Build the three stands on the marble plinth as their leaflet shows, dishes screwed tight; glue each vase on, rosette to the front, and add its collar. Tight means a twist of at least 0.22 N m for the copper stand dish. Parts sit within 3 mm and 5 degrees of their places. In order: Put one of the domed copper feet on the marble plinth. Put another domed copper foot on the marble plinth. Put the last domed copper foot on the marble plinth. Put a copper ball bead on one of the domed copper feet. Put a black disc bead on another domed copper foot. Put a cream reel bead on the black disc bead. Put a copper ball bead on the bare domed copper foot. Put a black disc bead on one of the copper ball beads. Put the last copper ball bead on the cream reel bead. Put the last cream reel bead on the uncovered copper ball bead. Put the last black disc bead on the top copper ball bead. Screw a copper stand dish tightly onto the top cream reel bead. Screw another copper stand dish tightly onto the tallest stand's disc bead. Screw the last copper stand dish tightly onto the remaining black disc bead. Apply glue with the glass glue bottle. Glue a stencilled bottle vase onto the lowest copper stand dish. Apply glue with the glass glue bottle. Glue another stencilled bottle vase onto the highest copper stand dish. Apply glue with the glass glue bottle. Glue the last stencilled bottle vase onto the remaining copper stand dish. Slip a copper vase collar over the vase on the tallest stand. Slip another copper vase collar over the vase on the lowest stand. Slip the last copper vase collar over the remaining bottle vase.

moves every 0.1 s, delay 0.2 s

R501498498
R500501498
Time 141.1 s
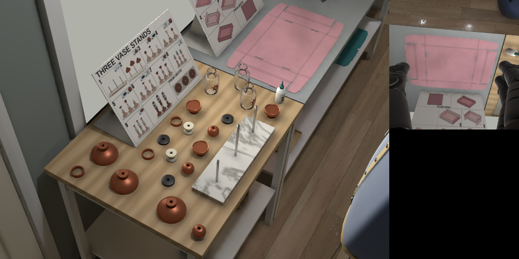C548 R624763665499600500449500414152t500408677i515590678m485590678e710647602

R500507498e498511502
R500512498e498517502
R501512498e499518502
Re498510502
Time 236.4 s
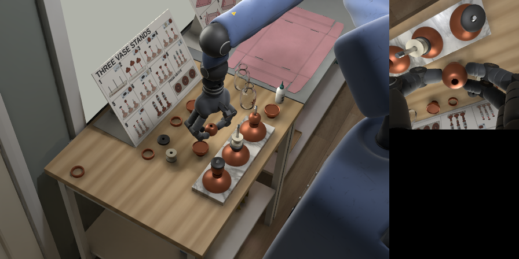C548 R520805530499600500413499451033t500471658i515527660m485526660e609684580

R530488514e536486499
R522494510e528499501
R511497505
hold
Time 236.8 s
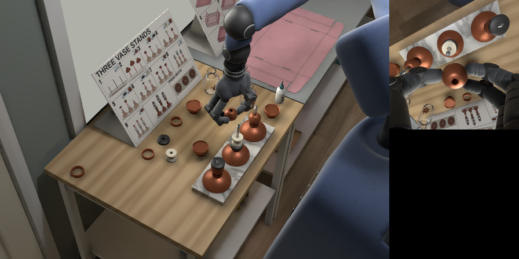C548 R533799536499600499413499451033t500471658i515527660m485526660e625676579

hold
hold
R501499497
R505500491500501499500
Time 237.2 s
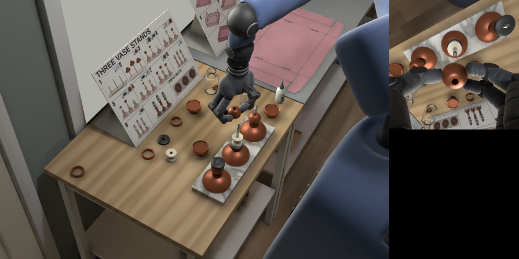C548 R534799537500600499413500451033t500471658i515527660m485526660e626676579

R509502484
R508503484500500499500
R505503488
R502504493
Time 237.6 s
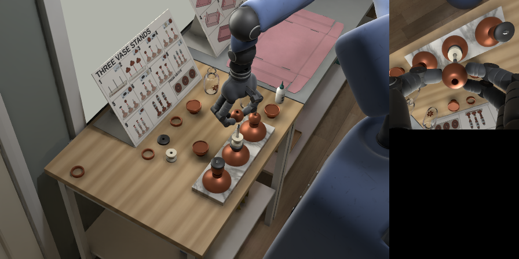C548 R537800533501600499412500452033t500471658i515527660m485526660e625677580

R501505497
R501506499
R500507498
R500514498
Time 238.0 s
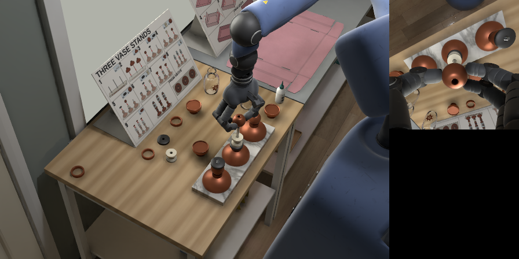C548 R538803531501600499413501452033t500471658i515527660m485526660e624679580

R500521498
R500525499
R500523499
R500517499
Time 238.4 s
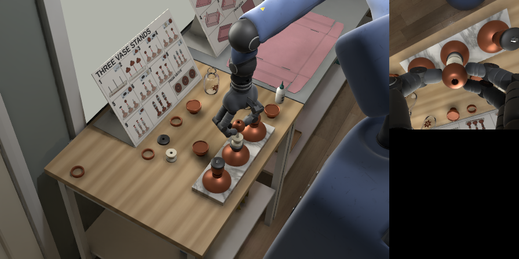C548 R538811531502600499413501451033t500471658i515527660m485526660e622685581

R500510498
R500504498
hold
hold
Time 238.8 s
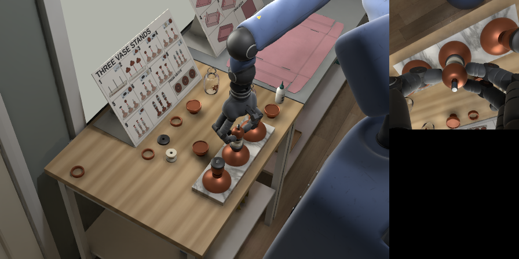C548 R538817531501600499413501452032t500471658i515526659m485526660e621689582

Rt500505498i500496499m500496499
R500498498t500502500i500499500m500499500
Rt500499500i500501500m500501500
R499497499t500498500i500502500m500502500
R495493503500499500500t500496500i500503500m500503500
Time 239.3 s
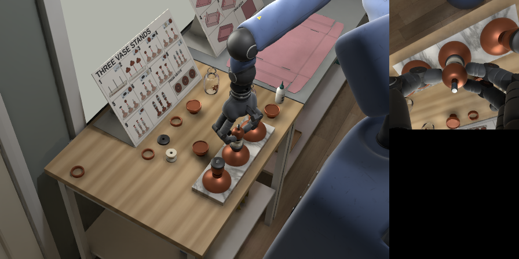C548 R538817531501600499413501452034t500470659i515527660m485526660e621689582

R489492508500498500500t500496500i500504500m500504500
R477499518500496500500t500496500i500504500m500505500e490499499
R466510527500494500500t500498500i500503500m500504500e483504500
R457517529500492500500i500502500e472510499
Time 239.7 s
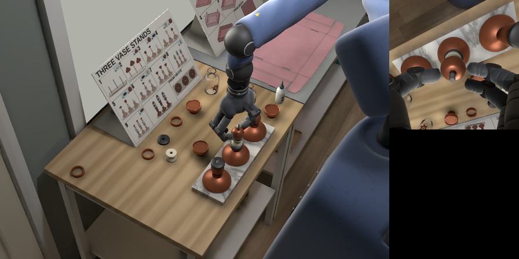C548 R533815535501600499414501449043t500466659i515531660m485531660e619688581

R453519525501491500500e465512498
R449520515501490501500e457513495
R448521503501490501500e453514493
R448521489501491501500e448517490
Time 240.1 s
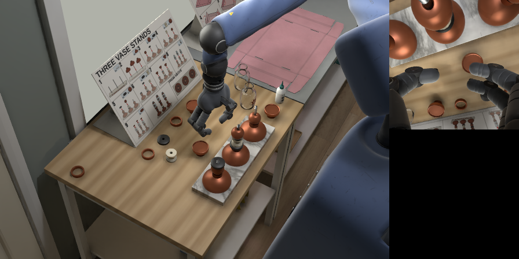C548 R516822546502600499420501440046t500465659i515533660m485533660e609690581

R450519480502491502500e448515487
R455518474501492502500e452514486
R462515474501492501500
R471510478501494501500
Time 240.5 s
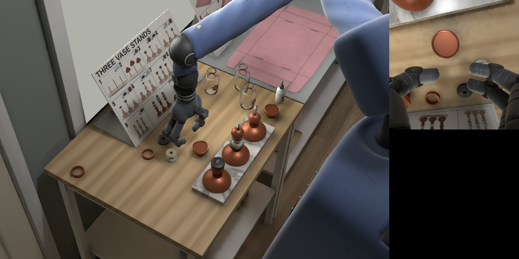C548 R493832540501600500430501429046t500465659i515533660m485533660e582697575

R481507484501496501500
R491502492
R497500496
hold
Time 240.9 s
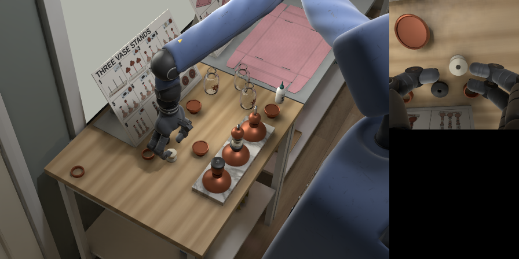C548 R484836534501600501434501424046t500465659i515533660m485533660e571700571

hold
R501508497t500503500i500497500m500497500
R501516495t500501500i500499499m500498499
R501518495499500501500t500502499i500497499m500497499
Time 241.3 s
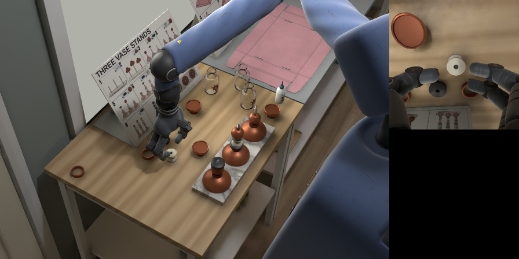C548 R484836534500600501434501424046t500465659i515533660m485533660e571700571

R500512497t500502500i500499500m500499500
R501506499t500504499i500498500m500498500
Rt500501501i500500501m500500501
hold
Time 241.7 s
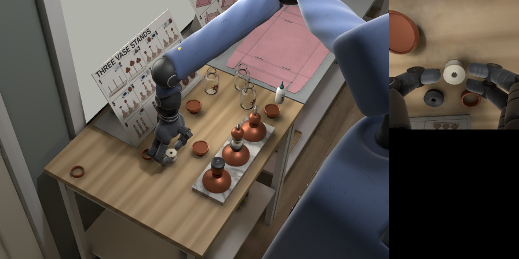C548 R484843533500600500434499425039t500468658i515530659m485530660e571706571

Rt500499500m500501500
Rt500504500i500496500m500496500
Rt500505500i500495500m500495500
Ri500495500m500495500
Rt500503500i500495500m500495500
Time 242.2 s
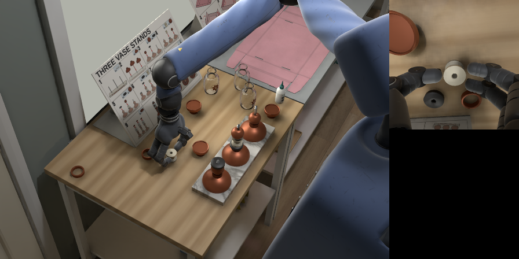C548 R484843533500600500434499425033t500471659i515528660m485527660e571706571

Rt500502500i500495500m500495500
Rt500498500i500500499m500495500
Rt500500499i500499499m500499499
Rt500503498i500498499m500499499
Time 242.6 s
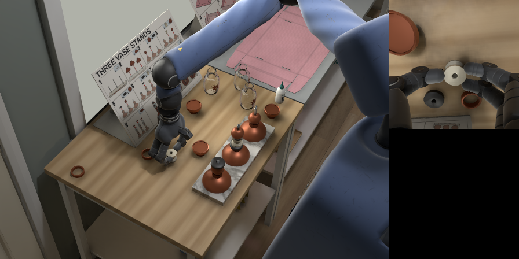C548 R484843533500600500434499425028t500473659i515524660m485523661e571706571

R500497499i500497499
R502489500t500502499i500498500m500499499e500493499
R506480502t500502499i500498499
R519474507m500498499
R534472514t500504499i500496499m500496499
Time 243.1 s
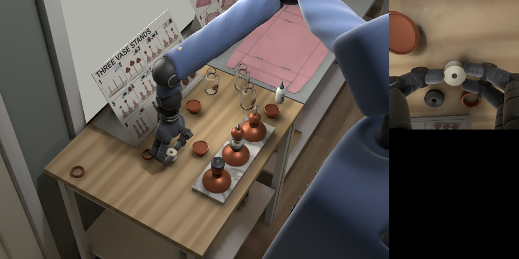C548 R485841533500600500434500424028t500473658i515524660m485523660e573702572

R546472519e548479515
R549472522500500499500t500505499i500495499
R550471522t500505498
R550471521i500495498
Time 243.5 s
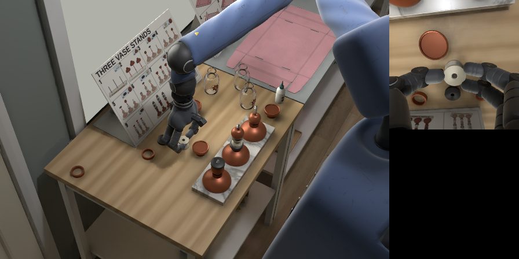C548 R500829540499600500434499425027t500473658i515523660m485522660e592693578

R550470522m500496498e560482508
R550471522e560482505
R550471522e560483502
R550472522e560486499
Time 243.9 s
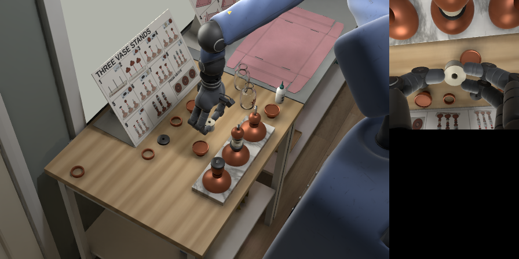C548 R521818549499600500434499424026t500474658i515523660m485522660e617686581

R546473521
R541475518
R532480514
R522486508
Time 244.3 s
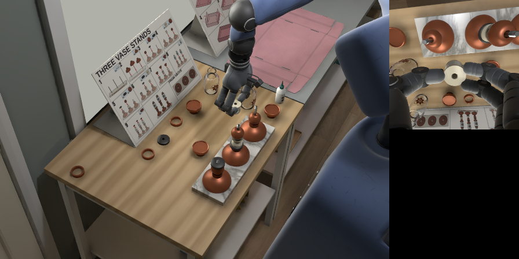C548 R539808557499600500435499424026t500474658i515523660m485522660e637681580

R510493504
hold
hold
hold
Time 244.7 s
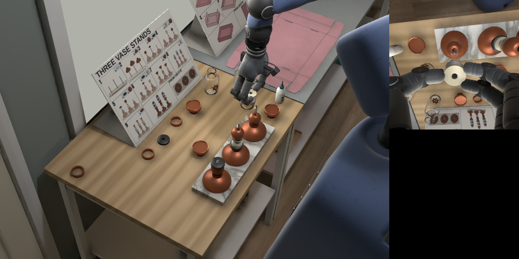C548 R549802562500600500435500424026t500474658i515523660m485522660e649680579

R502498497
R508500492499500499500
R513502488498500498500
R512503488498500498500
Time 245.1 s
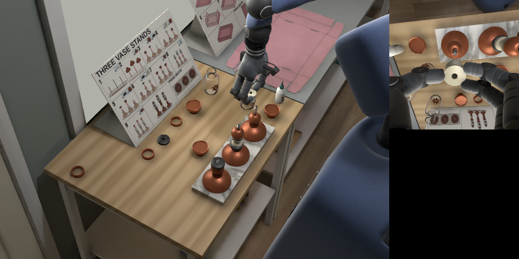C548 R550802562500600500434500425026t500474658i515523660m485522660e650680579

R508503492498500499500
R503504495
R501506498
R500508498
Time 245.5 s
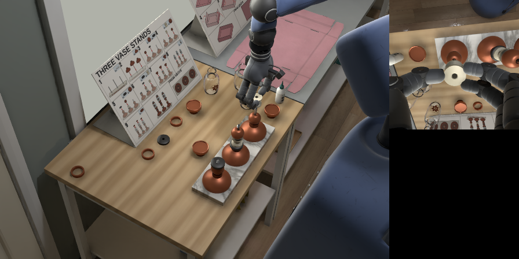C548 R554804558502600497434499425026t500474658i515523660m485522660e652682579

R500511498
R500516498
R500521499
R500518499
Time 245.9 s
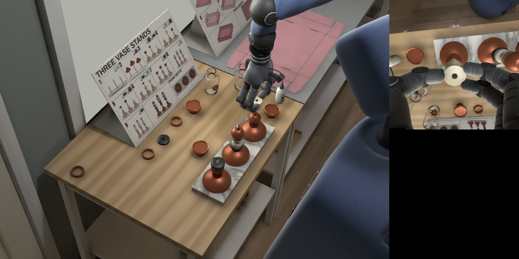C548 R554809558502600497434499425026t500474658i515523660m485522660e650685580

R500512498
hold
R500500498
hold
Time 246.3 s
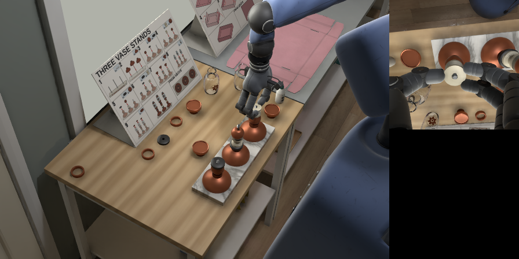C548 R554816558502600497434499425026t500474658i515523660m485522659e649689580

hold
Rt500504499i500497499m500497499
R500498499t500501500i500499500m500499500
Rt500499500i500501500m500501500
R499496498t500498500i500502500m500502500
R496487498500499500500t500497500i500503500m500503500
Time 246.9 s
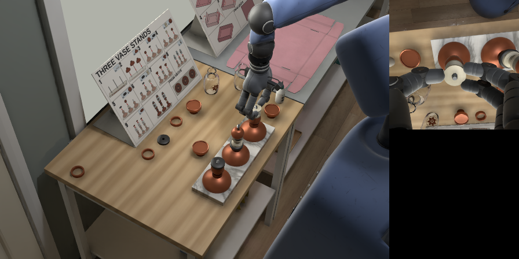C548 R554816558502600497434499425027t500473659i515524660m485522660e649689580

R489481498500497500500t500496501i500504500m500504500
R471491497500491500500t500491501i500509500m500510500e473492503
R453509495500485501500t500494500e448499504
R443520495501481501500m500507500
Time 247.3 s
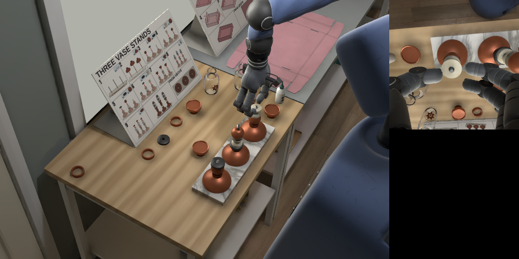C548 R549811558502600497439498421038t500467659i515529660m485528660e644686581

R441524495501481501500
R442523495500481501500i500501500
R442523494500481502500e438514496
R441523494501481502500e438512493
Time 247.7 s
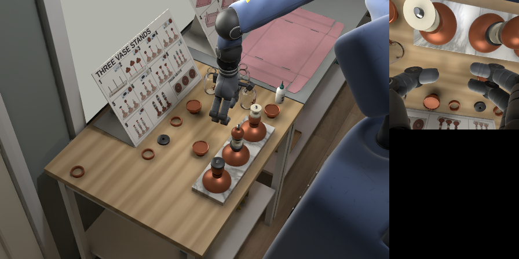C548 R524821556503600497462498407048t500464659i515534660m485535660e617689581

R441524494501481502500e441514491
R441524494501481502500e442516488
R442523495501481502500e445516486
R445522495501482502500e448515484
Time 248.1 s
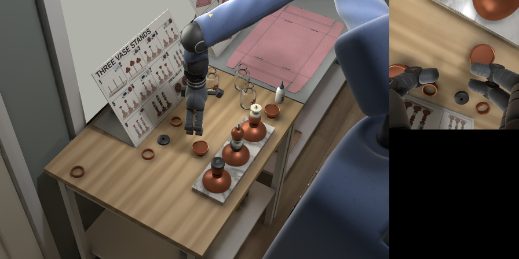C548 R500831554502600498489498401048t500464659i515534660m485535660e591694577

R451520496501484502500
R462515497501488502500
R474509497500492502500
R488504498500496501500
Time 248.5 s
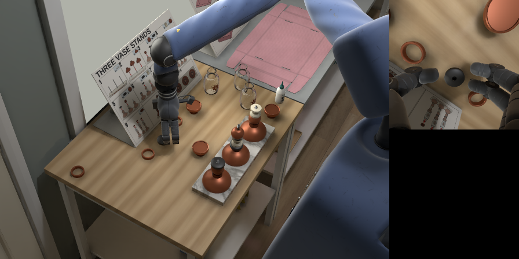C548 R479840553502600498512498401048t500464659i515534660m485535660e571699571

R496500499
R500499500501500501500
hold
hold
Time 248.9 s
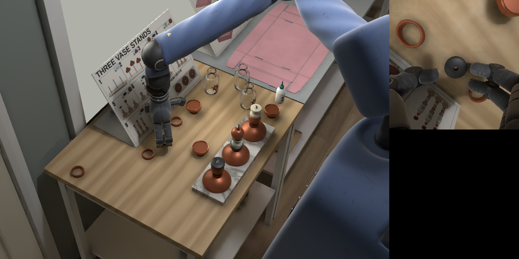C548 R476841553501600498516498401048t500464659i515534660m485535660e568700569

R501506497
R502514497
R502515497
R501511498
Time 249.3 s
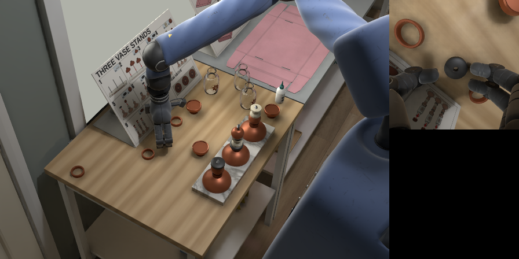C548 R476843553500600499516499401048t500464659i515534660m485535660e568701570

R500505499
hold
hold
hold
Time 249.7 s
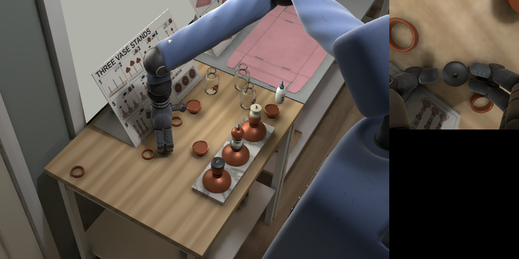C548 R476848553500600499516499401048t500464659i515534660m485535660e568705570

Rt500504500i500495500m500495500
hold
Ri500495500m500495500
Rt500506500i500495500m500495500
Ri500495500m500495500
Rt500499500i500499500m500495500
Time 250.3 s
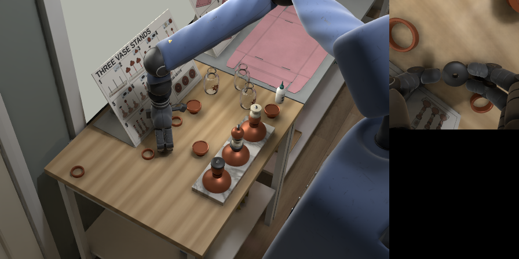C548 R477848553500600499516499401039t500468659i515529660m485530660e568705570

Rt500501499i500498499m500499499
Rt500505498i500496498m500497498
Rt500507497i500495498m500497498
Rt500505498i500497499m500497499
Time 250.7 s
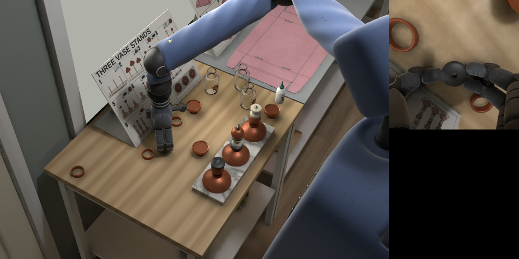C548 R477848553500600499516499401036t500469659i515528660m485527660e568705570

R500499498t500505498i500495498m500496499
hold
R501493498
R503483498t500506498e503489501
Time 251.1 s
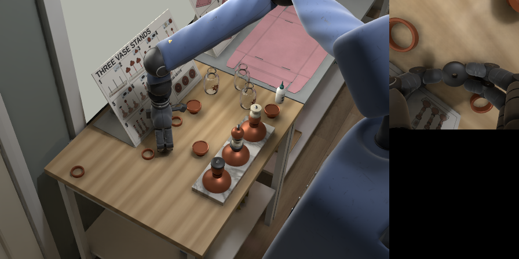C548 R477848552500600499516499401035t500470658i515527660m485527660e568705570

R512472494m500495498e513480505
R527466488
R541464482
R547462480t500507497i500494498
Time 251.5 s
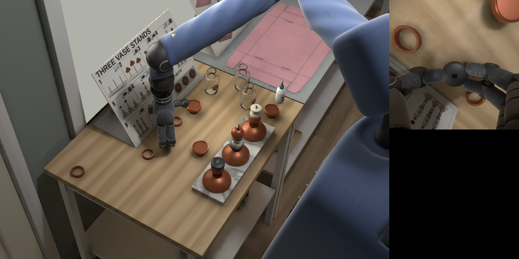C548 R482839550500600499516499401034t500470658i515527660m485527660e574697572

R549461479m500494498e542473511
R550461478i500493498
R549461478
R549461478
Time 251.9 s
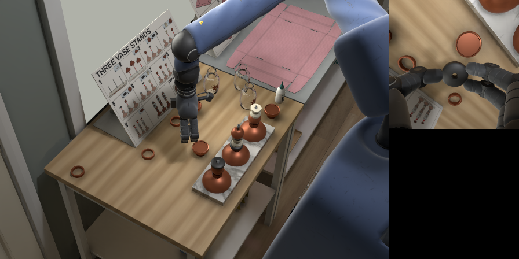C548 R499825543499600499516500401034t500470658i515527660m485527660e587689576

R548462479e542477504
R545464480e538477501
R538470483e533482500
R528478487e526489500
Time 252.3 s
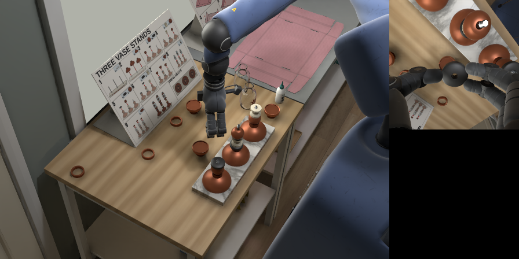C548 R522807534499600499516500401034t500470658i515527660m485527660e609676578

R516487492
R507494496
hold
hold
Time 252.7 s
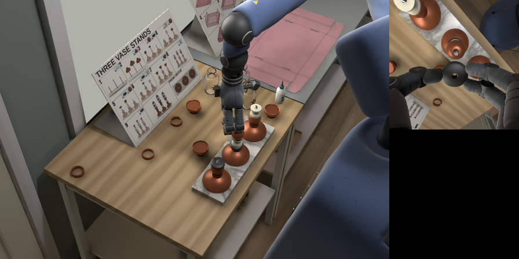C548 R530801530500600499516499401034t500470658i515527660m485527660e617672578

hold
R506499499
R515500500500500499500
R519502501
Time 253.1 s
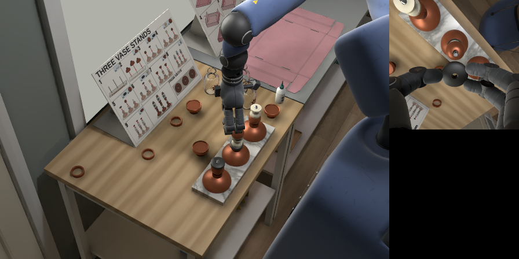C548 R531801530500600499516499401034t500470658i515527660m485527660e617672578

R515503501501500499500
R509504500
R503505499
R500507498
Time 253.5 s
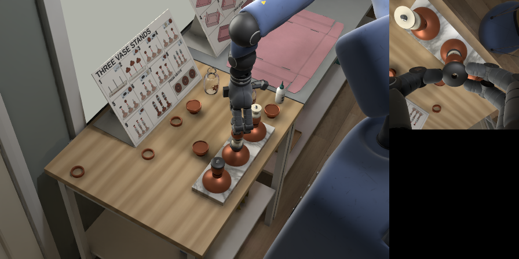C548 R537803531501600499516499401034t500470658i515527660m485527660e622674579

R499510498
R500511498
R500511499
R500507499
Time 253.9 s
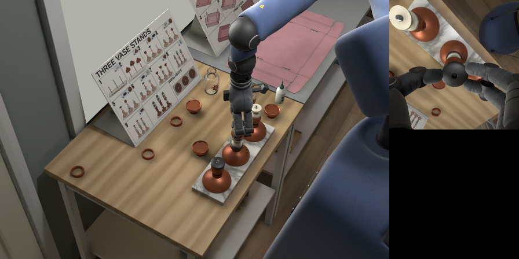C548 R537807531502600499516499401034t500470658i515527660m485527660e621677579

hold
R500499498
hold
hold
